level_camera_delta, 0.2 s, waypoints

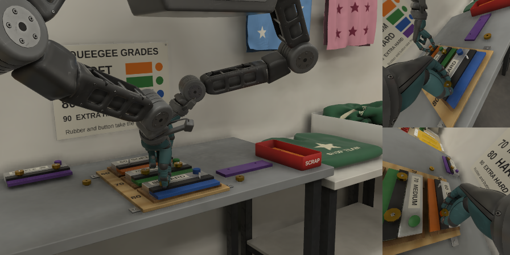R -107 333 1214, 0 100 0, -100 0 1, 21, tips 12 28 124, 25 63 126, 7 66 126, -10 43 55. L -79 336 964, 0 100 0, 2 0 -100, 16, tips 17 -30 124, 23 -62 125, 6 -61 124, -10 -41 58. Base. Camera 1236, -1 21 98, 100 3 0

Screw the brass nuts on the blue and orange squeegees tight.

R500487500500511500511t502495500i499506500m500504500r500498505 L501500501500551500484t499484494i499508497m500505498r500499499 B500500500
